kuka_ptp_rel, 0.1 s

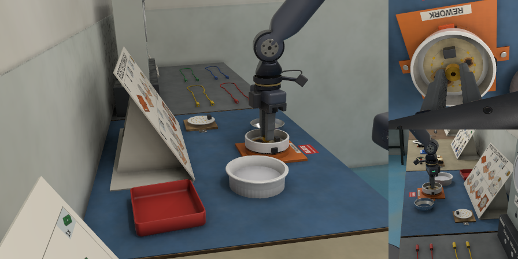R joints 31 41 100 0 40 159, 408 -209 875, 0 0 -100, 18 98 0, 20. Torso joints 526. Base. Camera 961 537 1225, -40 -85 -34, -90 44 -5

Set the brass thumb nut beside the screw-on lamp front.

PTP_REL {A1 0.02, A2 0.01, A3 -0.05, A4 0.04, A5 0.09, A6 -12.59}
GRIP(0.0)
